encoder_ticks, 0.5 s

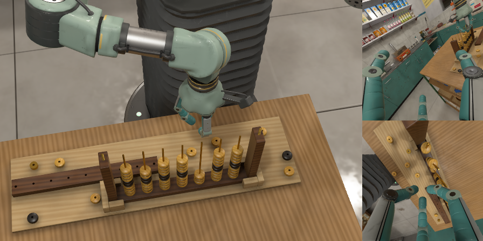R joints 110 36 -107 106 -105 97 -78, 478 -167 1034, 0 0 -100, 42 -91 0, 21, tips 0 -18 147, 16 9 147, -16 9 147. L joints 16 35 35 118 -110 95 -149, 463 328 1140, 67 -74 -7, -74 -67 -4, 142, tips 0 82 147, 71 -41 147, -71 -41 147. Torso joints 383. Camera 1042 -401 2013, -50 17 -85, 31 95 0
3300,2460,834,3254,848,3157,1158,21,0,-18,147,16,9,147,-16,9,147,2225,2448,2444,3396,800,3126,349,142,0,82,147,71,-41,147,-71,-41,147,383

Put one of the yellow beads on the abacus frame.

3251,2447,853,3409,797,3118,1353,35,0,-25,147,22,13,147,-22,13,147,2225,2448,2444,3396,800,3125,349,142,0,82,147,71,-41,147,-71,-41,147,383
